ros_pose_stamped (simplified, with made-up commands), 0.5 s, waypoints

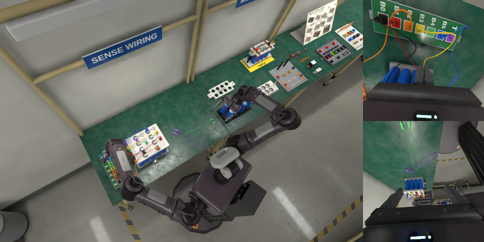R 269 -419 285, 23 63 -74, -94 34 0, 110. L 642 192 117, 4 -10 -99, 98 -19 6, 3. Base. Camera 140 320 1560, 21 -37 -91, -79 -61 7
right_pose: {position: {x: 0.2686, y: -0.4190, z: 0.2852}, orientation: {x: -0.537, y: 0.764, z: 0.205, w: 0.295}}
right_gripper: {position: 0.1100}
left_pose: {position: {x: 0.6416, y: 0.1925, z: 0.1175}, orientation: {x: 0.770, y: 0.636, z: -0.016, w: 0.049}}
left_gripper: {position: 0.0030}
base: {forward: 0.0000, left: 0.0000, turn_left: 0.000}

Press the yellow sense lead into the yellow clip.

right_pose: {position: {x: 0.2685, y: -0.4187, z: 0.2854}, orientation: {x: -0.537, y: 0.764, z: 0.204, w: 0.295}}
left_pose: {position: {x: 0.6390, y: 0.1905, z: 0.1118}, orientation: {x: 0.769, y: 0.635, z: -0.044, w: 0.063}}
left_gripper: {position: 0.0055}
base: {forward: 0.0000, left: 0.0001, turn_left: 0.000}
